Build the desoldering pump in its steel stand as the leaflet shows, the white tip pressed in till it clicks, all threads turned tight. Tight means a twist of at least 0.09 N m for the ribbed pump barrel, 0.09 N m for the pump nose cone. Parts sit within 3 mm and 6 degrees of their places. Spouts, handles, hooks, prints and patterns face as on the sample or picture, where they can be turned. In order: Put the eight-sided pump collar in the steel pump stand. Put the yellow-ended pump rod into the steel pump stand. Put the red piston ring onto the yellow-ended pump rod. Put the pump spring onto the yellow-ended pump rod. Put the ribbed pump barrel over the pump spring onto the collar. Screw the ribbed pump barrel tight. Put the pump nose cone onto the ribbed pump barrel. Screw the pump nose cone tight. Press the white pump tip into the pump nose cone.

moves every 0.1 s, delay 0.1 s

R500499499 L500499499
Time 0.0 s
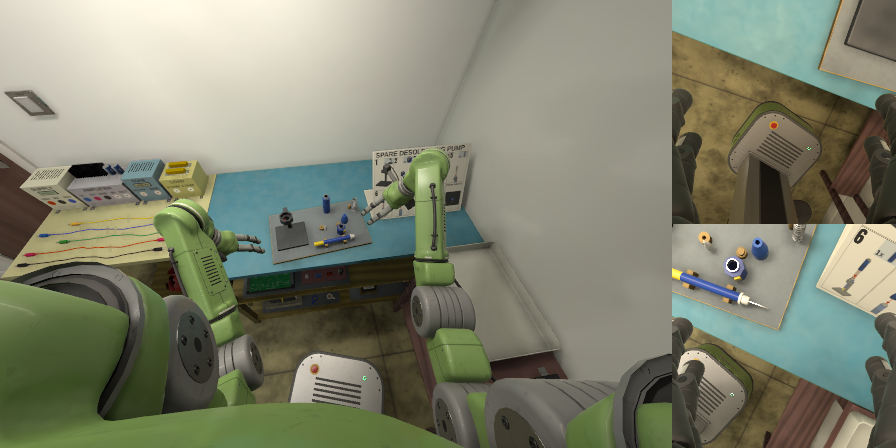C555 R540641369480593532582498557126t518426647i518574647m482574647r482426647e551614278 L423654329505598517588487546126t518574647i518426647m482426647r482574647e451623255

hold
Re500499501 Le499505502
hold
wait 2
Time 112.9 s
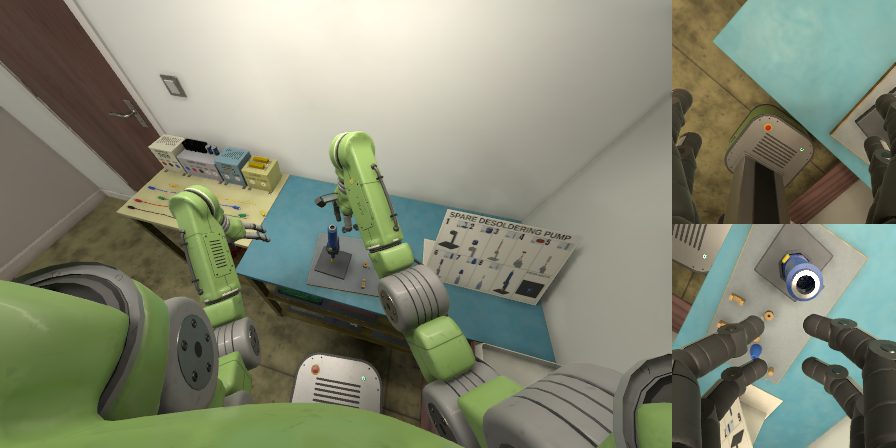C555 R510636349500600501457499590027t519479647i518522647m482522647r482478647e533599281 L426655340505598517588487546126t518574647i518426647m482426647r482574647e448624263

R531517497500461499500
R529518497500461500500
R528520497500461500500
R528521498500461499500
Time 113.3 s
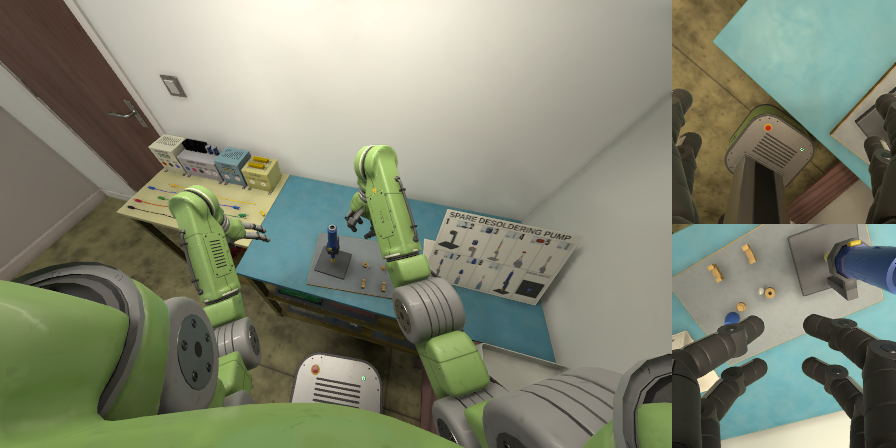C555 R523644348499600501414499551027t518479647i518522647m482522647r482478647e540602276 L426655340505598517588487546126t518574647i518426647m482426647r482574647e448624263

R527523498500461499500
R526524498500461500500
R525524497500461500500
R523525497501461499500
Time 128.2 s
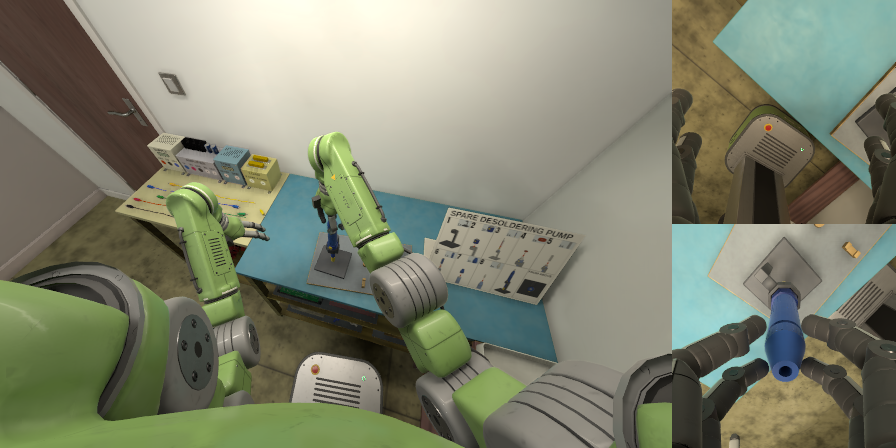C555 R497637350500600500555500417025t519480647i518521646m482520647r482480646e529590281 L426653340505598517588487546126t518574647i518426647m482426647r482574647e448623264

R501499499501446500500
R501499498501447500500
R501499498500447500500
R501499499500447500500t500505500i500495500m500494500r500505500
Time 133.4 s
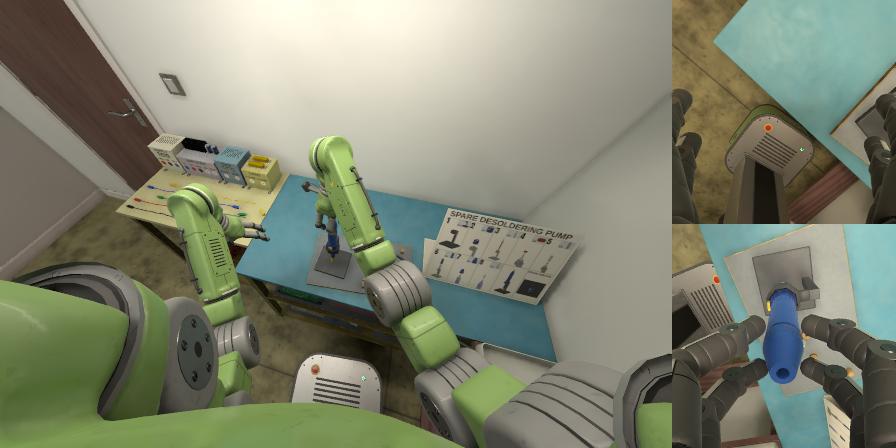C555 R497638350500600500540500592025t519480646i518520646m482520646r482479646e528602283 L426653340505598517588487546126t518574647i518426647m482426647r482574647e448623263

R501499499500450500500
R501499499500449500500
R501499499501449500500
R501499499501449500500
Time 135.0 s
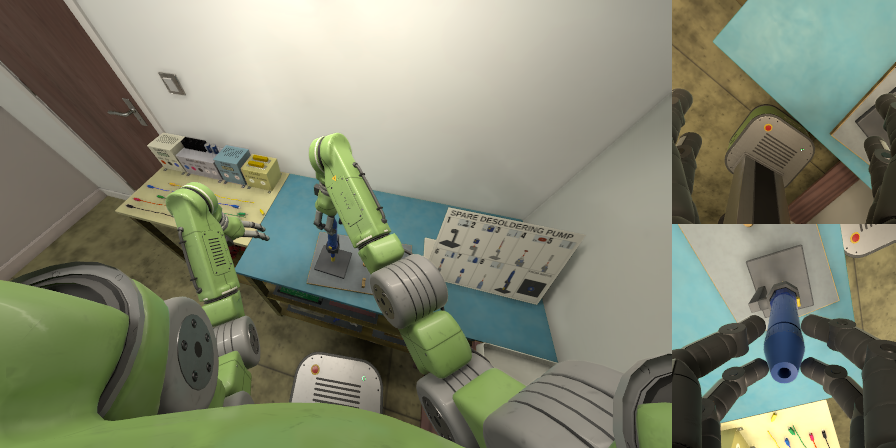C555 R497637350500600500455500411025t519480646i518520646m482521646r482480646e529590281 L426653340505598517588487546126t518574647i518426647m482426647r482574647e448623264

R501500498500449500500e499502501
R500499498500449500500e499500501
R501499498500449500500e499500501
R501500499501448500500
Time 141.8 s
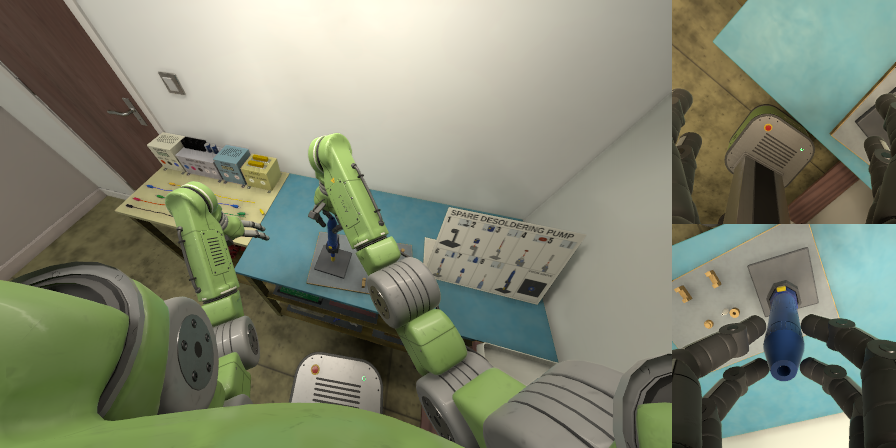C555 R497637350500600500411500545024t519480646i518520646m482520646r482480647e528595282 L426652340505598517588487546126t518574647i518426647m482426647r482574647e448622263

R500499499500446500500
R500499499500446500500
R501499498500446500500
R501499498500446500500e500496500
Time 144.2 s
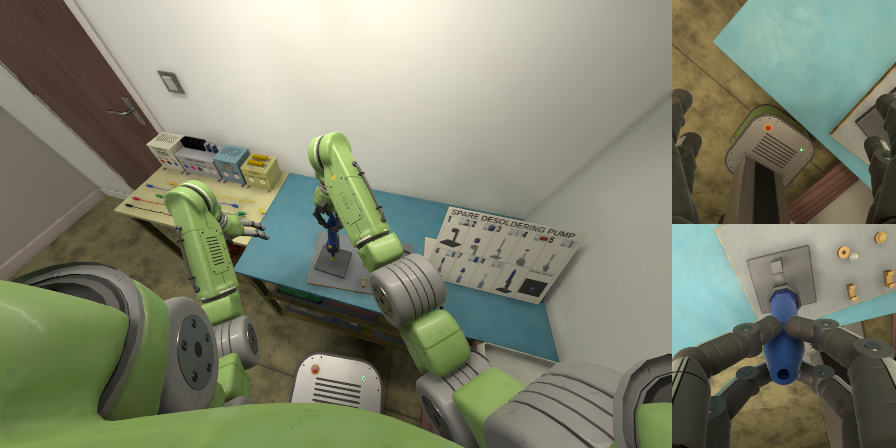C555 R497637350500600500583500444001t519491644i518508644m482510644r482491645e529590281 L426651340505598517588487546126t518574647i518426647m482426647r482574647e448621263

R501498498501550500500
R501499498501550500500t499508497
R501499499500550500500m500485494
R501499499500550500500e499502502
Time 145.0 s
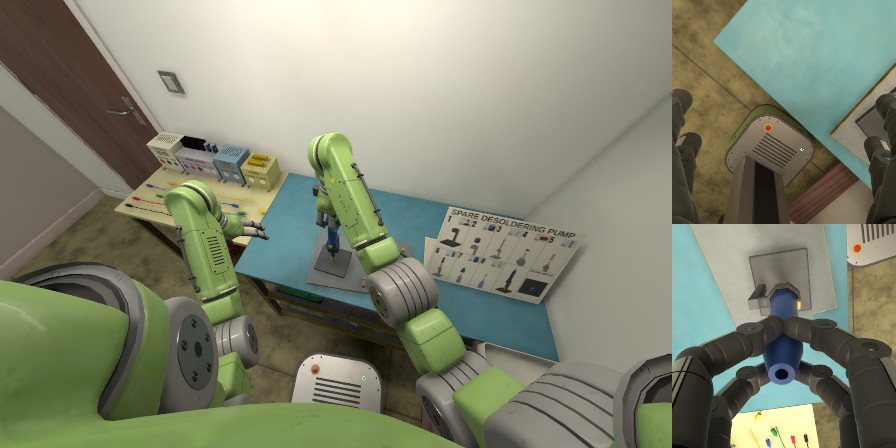C555 R497637350500600500449500414000t519493644i518507644m482509645r482491645e528596282 L426651340505598517588487546126t518574647i518426647m482426647r482574647e448621263

R501499498500550500500
R501499498500550500500i500487494m500487494r500517493e500502502
R501499499500550500500r500516493e500499501
R501499499500550501500t499506497e500499501
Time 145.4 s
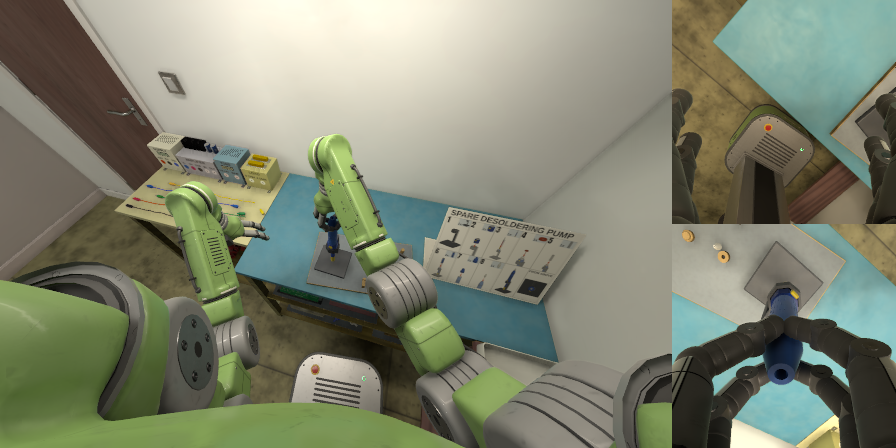C555 R497638350500600500404500473000t520494644i518507644m482509645r482491646e528597282 L426652340505598517588487546126t518574647i518426647m482426647r482574647e448622263

R501499499500550500500t499505498i500488495m500488495r500515493e500500501
R501499498500542500500i500489495m500489495r500514494e500500502
R501499498500529500500
R501499498500520500500t499504498i500491496m500490496r500513495e500501502
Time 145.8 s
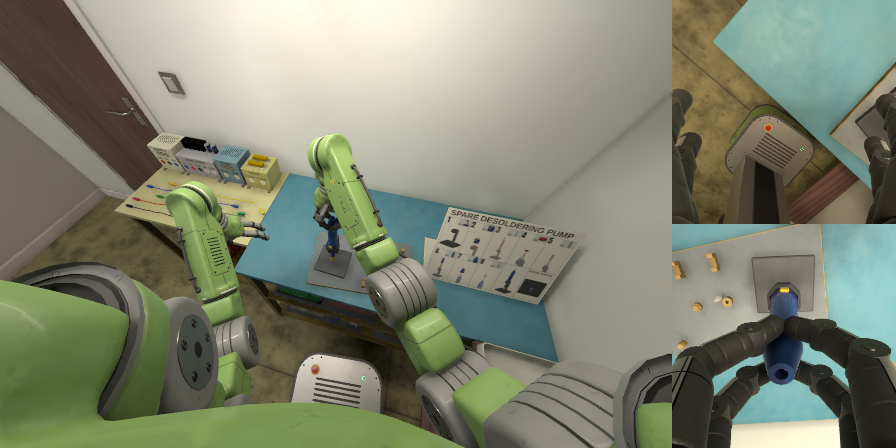C555 R497638350500600500408500538000t520493644i518507645m482509645r482490646e528597282 L426652340505598517588487546126t518574647i518426647m482426647r482574647e448622263

R501499499500517501500t499503498i500492496m500492496r500512495e500499501
R501499499500516501500t499502499i500493497m500493497r500511496
R501499498500516500500i500494497r500510496e500498501
R501499498500524500500t499503499i500492497m500492497r500511496e500498501
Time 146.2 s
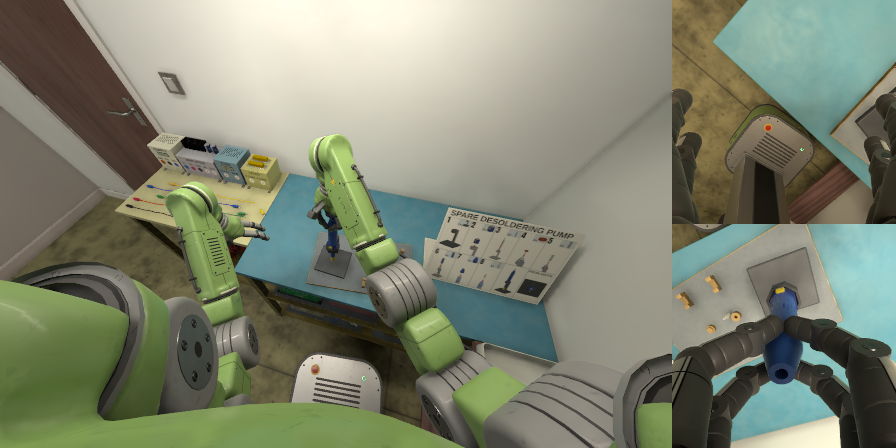C555 R497638350500600500421500561000t520493644i518508645m482509645r482490646e528598283 L426652340505598517588487546126t518574647i518426647m482426647r482574647e448622263

R501499498500537500500t499504498m500491496r500512495e500501501
R501499499500536500500t499505498i500491496r500513495
R500498499501521500500r500512495e500500501
R501499499501509500500t499504499i500492497m500492497
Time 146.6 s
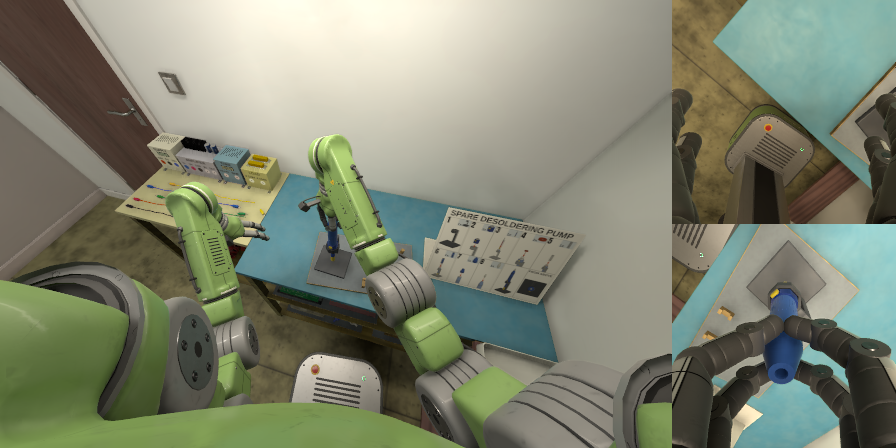C555 R497638350500600500456500590000t520493645i518508645m482509645r482490646e528598283 L426652340505598517588487546126t518574647i518426647m482426647r482574647e448622263

R501499498500505501500t499503499i500493497r500510496
R501499498500505501500t499502500i500494498m500494498r500509497
R501499499500505500500t499501500i500496499m500495499r500507498
R501499499500505500500t499500500i500497499m500497499r500505498
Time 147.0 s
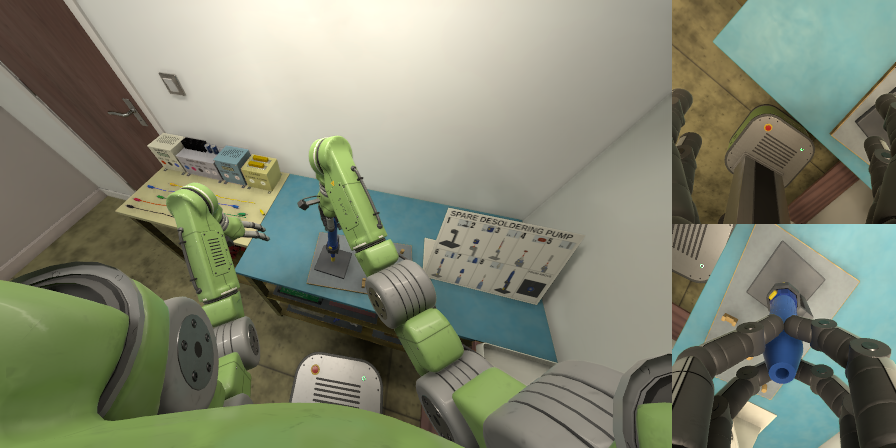C555 R497639350500600500465500593000t520493645i518508645m482510646r482490646e528599283 L426653340505598517588487546126t518574647i518426647m482426647r482574647e448622263

R501499499500504500500t499499500i500498499m500498499r500504498
R501500499500504500500t499498500i500499499m500499499
R501500498500505500500r500503499
R501499498500505500500i500500501m500499500
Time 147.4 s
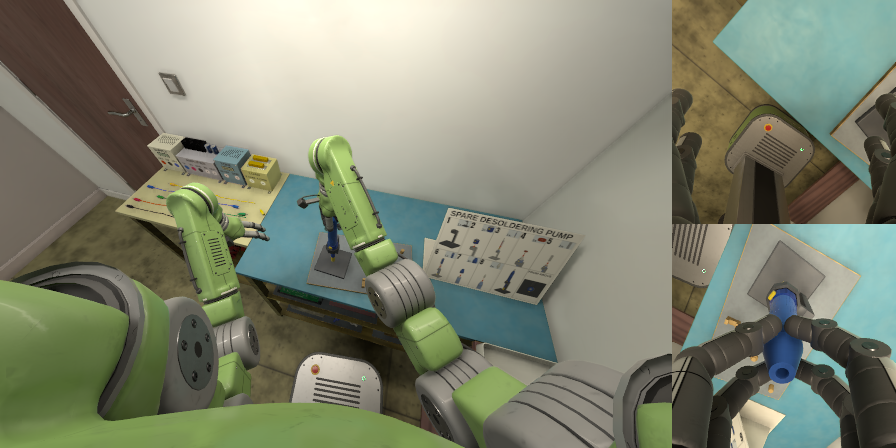C555 R497639350500600500471500596001t519491645i518508645m482511646r482490646e528599283 L426653340505598517588487546126t518574647i518426647m482426647r482574647e448622263

R501499498500504500500t499501500i500497499m500496499r500505498
R501499499500507500500t499504499i500492497m500491497r500510496
R501499499500511500500
R501499498500511500500t499503499i500495498m500494498r500508497
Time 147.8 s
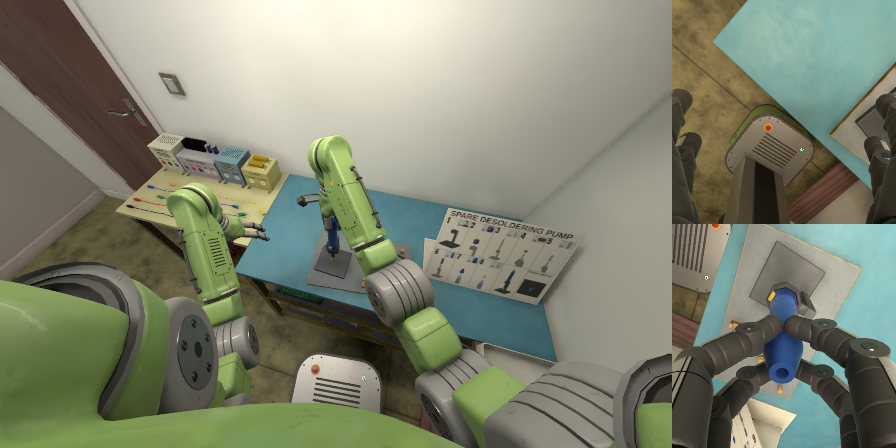C555 R497639350500600500480500598000t519492645i518508645m482510646r482490646e528600283 L426653340505598517588487546126t518574647i518426647m482426647r482574647e448622263

R501499498501508501500t499501500i500497499m500496499r500506498
R501499499501505501500t499500500i500498500m500497499r500505499
R501499499500504500500i500499500m500498499r500504499
R501499498500500500500t499499500i500499500m500499499r500503499
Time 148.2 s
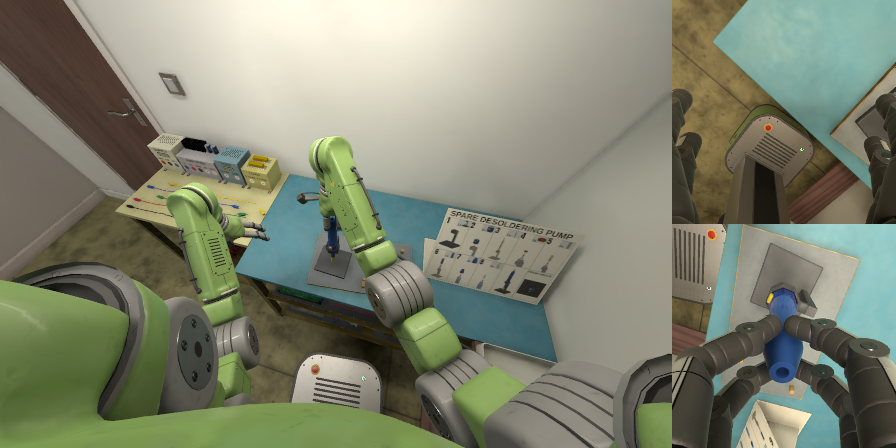C555 R497638350500600500490499600001t519491646i518508646m482511646r482490647e528601283 L426653340505598517588487546126t518574647i518426647m482426647r482574647e448622263

Rm500498499
hold
Rt499500500
hold
Ri500500499r500503499
R501500499500503500500t499499500m500499499r500502499
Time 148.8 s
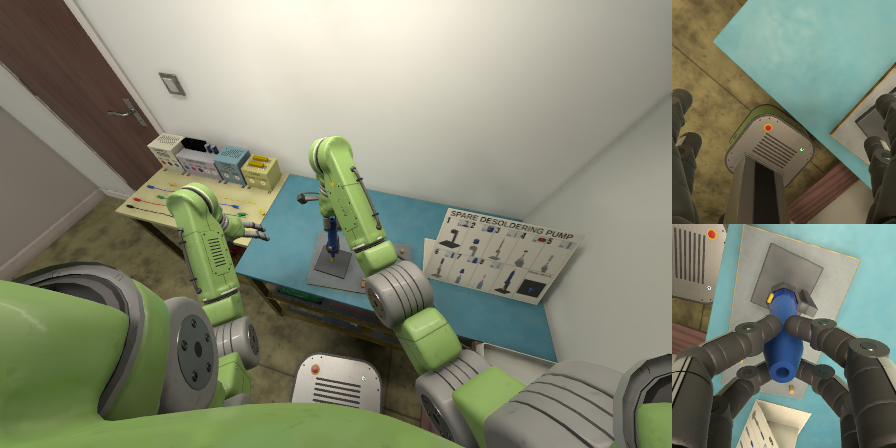C555 R497638350500600500489500599001t519491646i518509646m482511646r482490647e528601283 L426653340505598517588487546126t518574647i518426647m482426647r482574647e448622263

R501500499500506500500m500499500
R501499499500508500500e500499501
R501499499500508500500t499500500i500498500m500497499r500503499
R501499499500507501500t499503499i500494498m500493497r500508497
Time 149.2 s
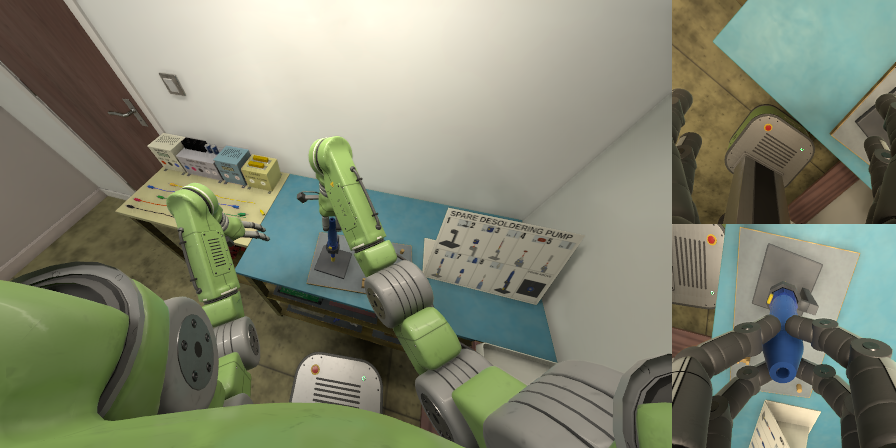C555 R497639350500600500498500600003t519490646i518509646m482512646r482490646e528601283 L426653340505598517588487546126t518574647i518426647m482426647r482574647e448623263

R501499499501507501500t499504499m500492497
R501499498501505500500
Rt499503499i500496498m500495498r500506497
Rt499501499i500497499m500497499r500504498
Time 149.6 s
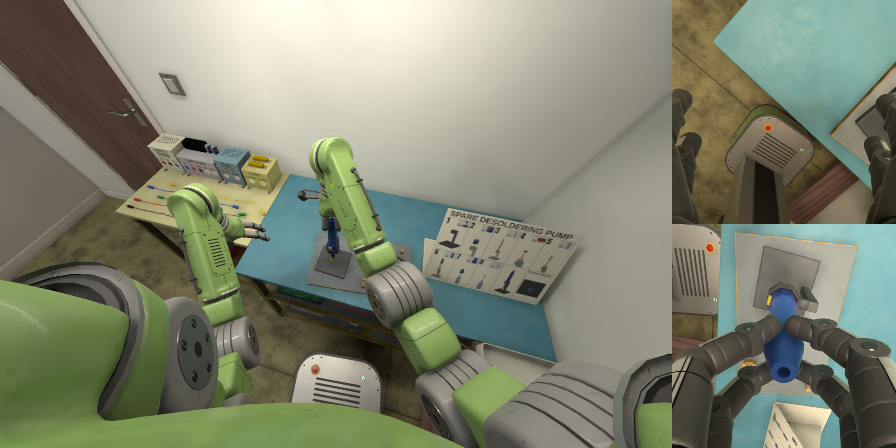C555 R497639350500600501506499600002t519491646i518509646m482510646r482491646e528602283 L426653340505598517588487546126t518574647i518426647m482426647r482574647e448622263

Rt499500500i500498500m500498500r500503499
R501499499500501500500i500499500m500499500r500502500
R501500499500504500500m500499500
R501500499500507500500
R501500498500508500500t499500500i500500499m500499500r500501499
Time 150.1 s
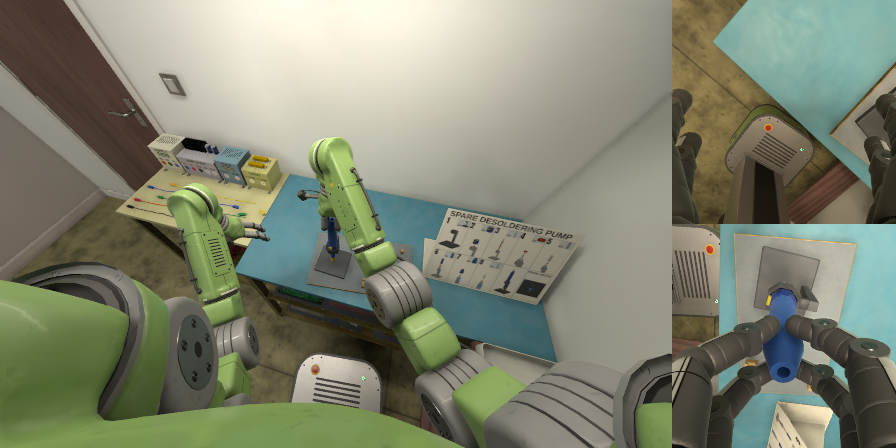C555 R497639350500600501509499600003t519490646i518509646m482511646r482491647e528602283 L426653340505598517588487546126t518574647i518426647m482426647r482574647e448622263

R501500499500508500500m500499500e500498500 Le500501501
R501500499500507501500
R501499499500507501500m500499499
R501499499500505500500
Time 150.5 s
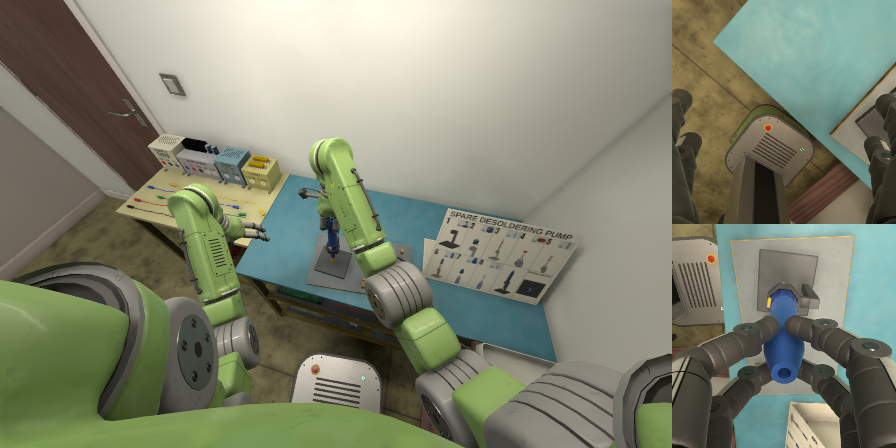C555 R497639350499600501520500598003t518490646i518509646m482512647r482491646e528602283 L426654340505598517588487546126t518574647i518426647m482426647r482574647e448623263

hold
Rt500503499i500496499m500497499r500503499
Rt500505499i500493498m500493498r500507498
Rt500505498i500492497m500493497r500507497
R501500498t500502498i500496498m500497498r500503498
R501501498t500495500i500504500m500504500r500495500
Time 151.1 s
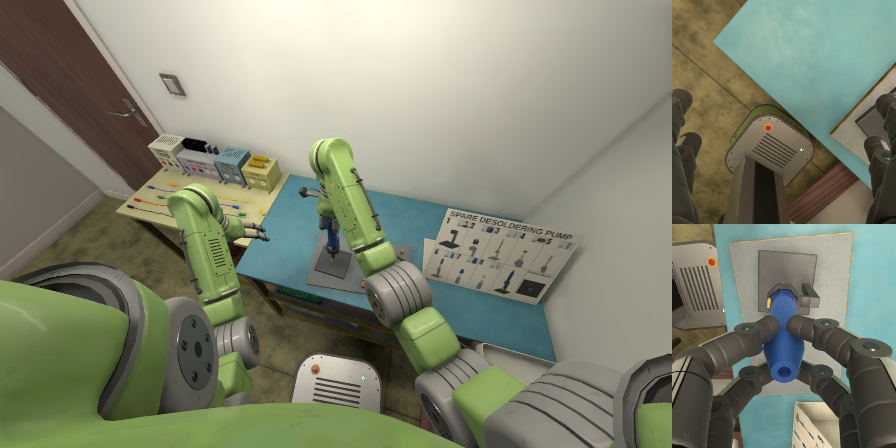C555 R497639350499600500523500597004t519490646i518510646m482510646r482492646e528602283 L426654340505598517588487546126t518574647i518426647m482426647r482574647e448623263

R501501499t500491501i500509501m500510501r500489501
R501501499500499500500t500491501i500510501m500510501r500488501
R501499499500493500500t500493501i500510501m500509501r500489501
R501497499500484500500t500497500i500504500m500504500r500495500
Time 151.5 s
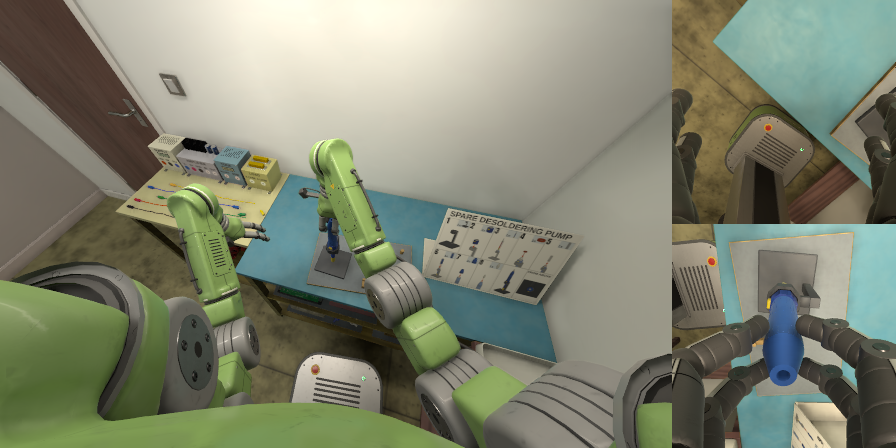C555 R497640350499600500521500598021t519481647i518518647m482518646r482482647e528603283 L426654340505598517588487546126t518574647i518426647m482426647r482574647e448623263

R501498499500469500500m500501500r500499500
R501499498500455499500
R501499498500448500500
R501499498500446500500
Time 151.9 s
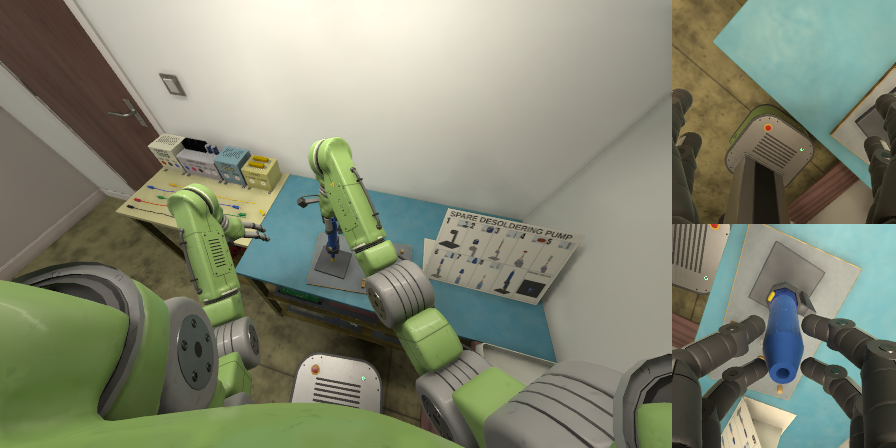C555 R497639350500600500468500595025t519479647i518521647m482521646r482479647e528600283 L426654340505598517588487546126t518574647i518426647m482426647r482574647e448623263

R501499499500446500500
R501499499500447500500t500502500i500497500m500498500r500502500
R501499499500447500500t500505500i500495500m500493500r500505500
R501500499500449500500i500495500m500496500
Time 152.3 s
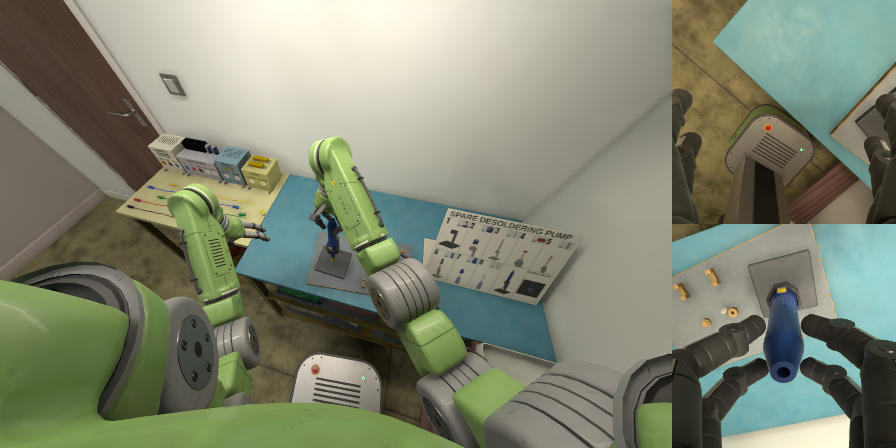C555 R497640350500600500409500542023t519480647i518520647m482520646r482480647e529596282 L426654340505598517588487546126t518574647i518426647m482426647r482574647e448623263

R501499499500467500500t500505500i500495500m500496500r500505500
R501499498500487500500t500505500i500495500m500495500r500505500
Ri500495500r500505500
Rt500502499i500497499m500498499r500503499
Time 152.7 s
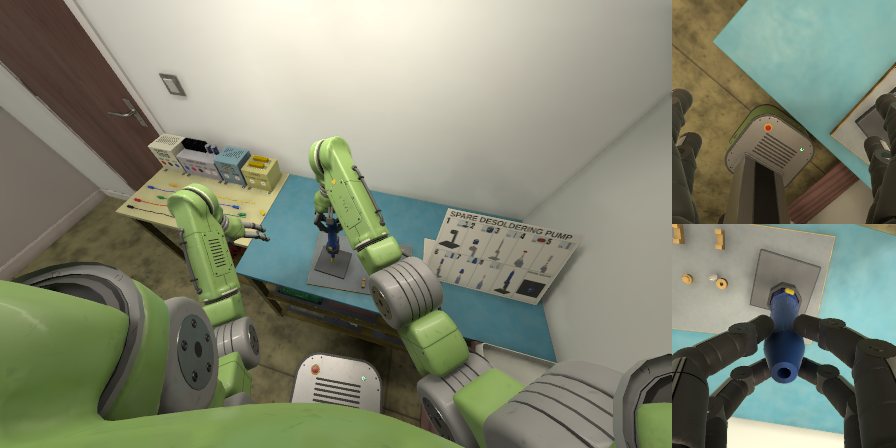C555 R497640350500600500400500503011t519487647i518514647m482514646r482486647e529593281 L426654340505598517588487546126t518574647i518426647m482426647r482574647e448623263

R501499499501501500500t500506497i500490496m500492496r500509496
R501499499500506500500t500511495i500484493m500485493r500516493
R501500499500512500500t500513494i500481491m500482492r500519491
R501500499500514500500
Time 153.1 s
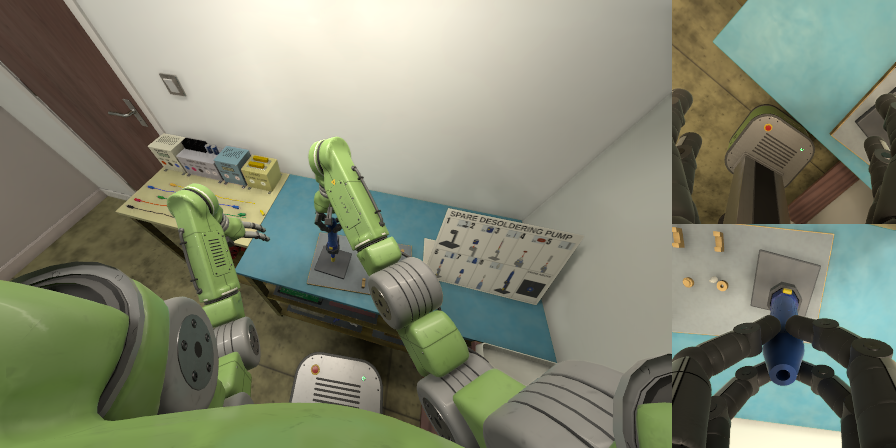C555 R497640350500600500400500509002t519491645i518509645m482509644r482491645e529594281 L426654340505598517588487546126t518574647i518426647m482426647r482574647e448623263

R500499498500514501500t499509496
R501498498501513501500m500487494
R501499499500513500500r500515493
R501499499500514500500
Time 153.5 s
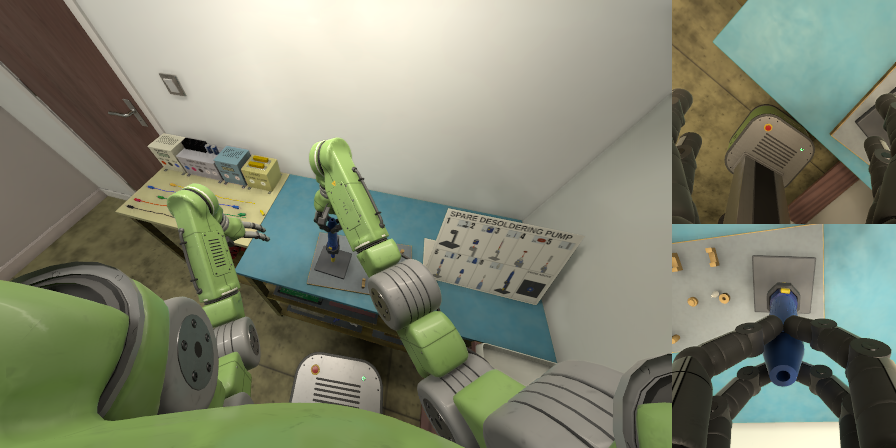C555 R497640350500600500404500529000t519492645i518508645m482508644r482492645e529596281 L426654340505598517588487546126t518574647i518426647m482426647r482574647e448623263

R501499498501496500500t499510496m500485494r500516493
hold
hold
hold
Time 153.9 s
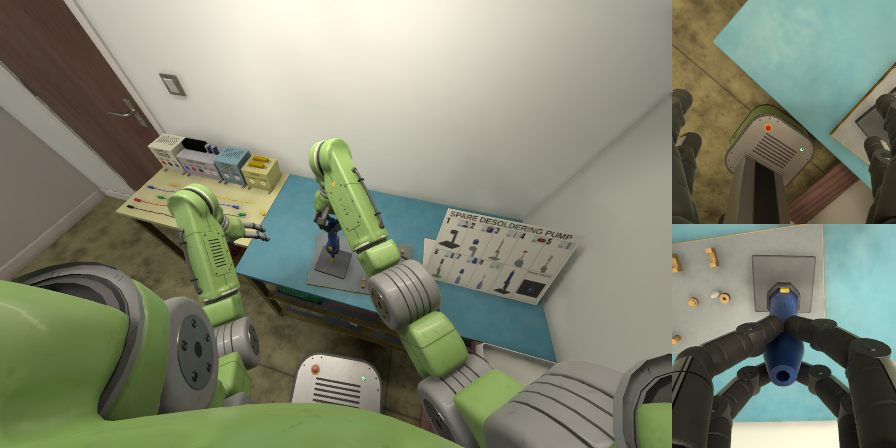C555 R497640350500600501404500528000t519493645i518508645m482508645r482491645e529596281 L426654340505598517588487546126t518574647i518426647m482426647r482574647e448623263

hold
R501499498500503500500t499506497i500488495m500490495r500512495
R501499498500507500500t499504498i500492496m500494497r500509496
R501499499500508501500t499502499i500494498m500496498r500506498
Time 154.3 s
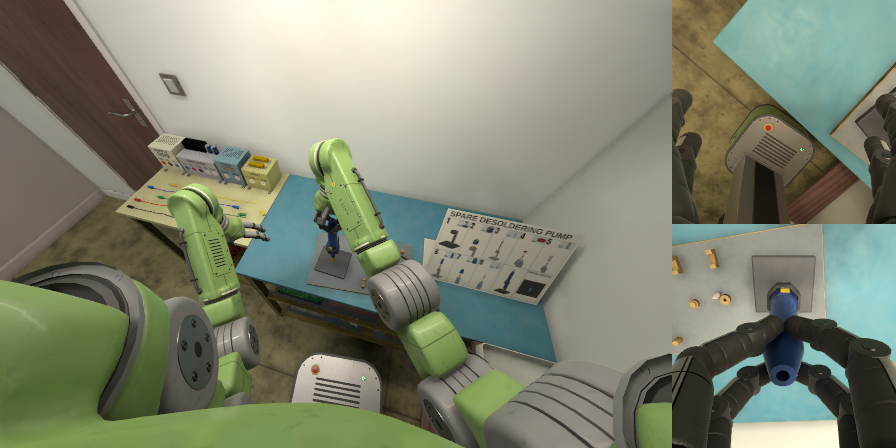C555 R497640350500600501405500531000t519492645i518508645m482508645r482491645e529596281 L426654340505598517588487546126t518574647i518426647m482426647r482574647e448623263

R501499499500507501500t499502499i500496498m500497498r500505498
R501499499500507500500m500496498
R501500499500507500500t499504499i500494498m500493498r500506498
R501499498500505500500t500506497i500492496m500490496r500508496
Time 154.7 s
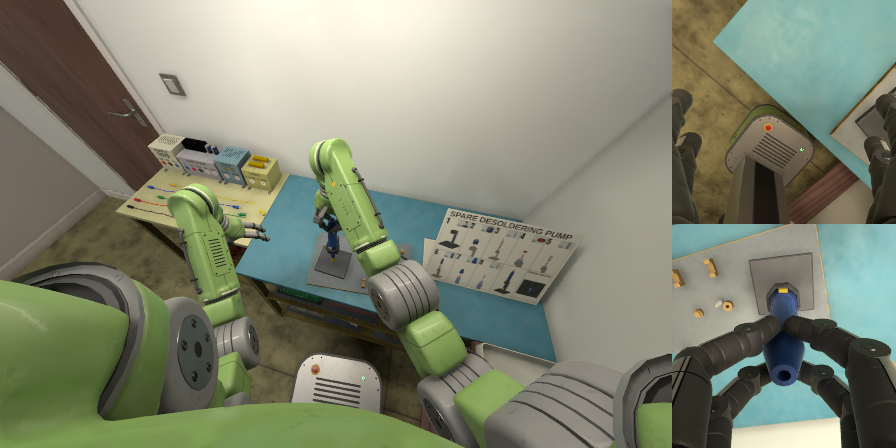C555 R497640350500600501409499541001t519491645i518508645m482510645r482492645e529597281 L426654340505598517588487546126t518574647i518426647m482426647r482574647e448623263

R501499498t500508497i500491496m500488495r500509496
Rt500507497i500492497m500491496r500507497
Rt499505498i500493497m500492497r500506497
Ri500495498m500493498r500505498
R501500499500504500500t499504499i500496498m500494498r500504498
R501500499500507500500t499503499m500495498r500503499
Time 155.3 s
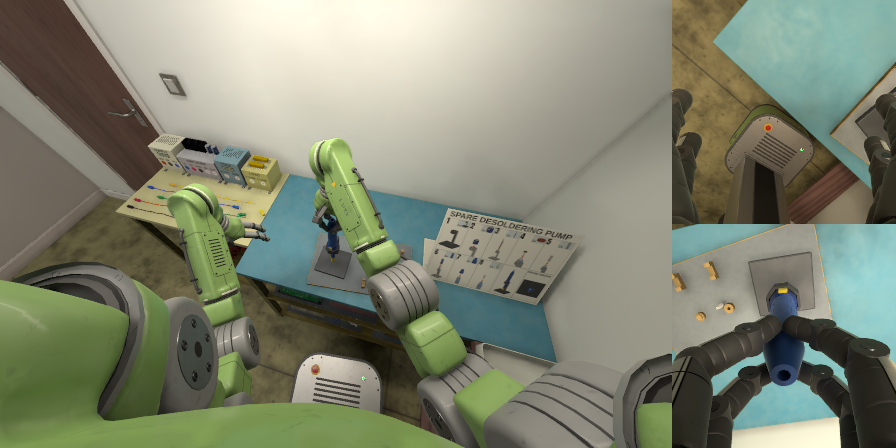C555 R497640350500600501410499543001t519491645i518507645m482510645r482492645e529597281 L426654340505598517588487546126t518574647i518426647m482426647r482574647e448623263

R501499499500508500500i500498499r500502499
R501499499500500500500t500503499i500499500m500497499r499500500
hold
hold
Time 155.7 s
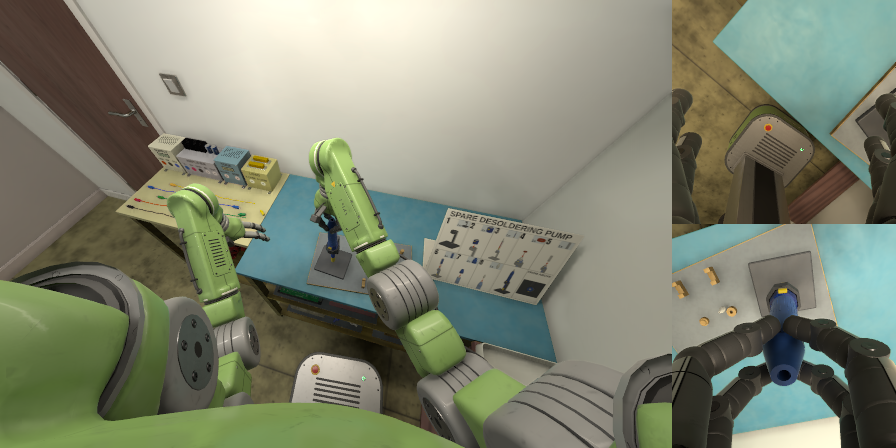C555 R497640350500600500412500547001t519490646i518508645m482510646r482492645e529597282 L426654340505598517588487546126t518574647i518426647m482426647r482574647e448623263

hold
hold
R501500499500500500500t499502499i500499499
R501500499500493500500t499501499i500501500m500498499r500499500
R501500499500487500500m500499500r500498501
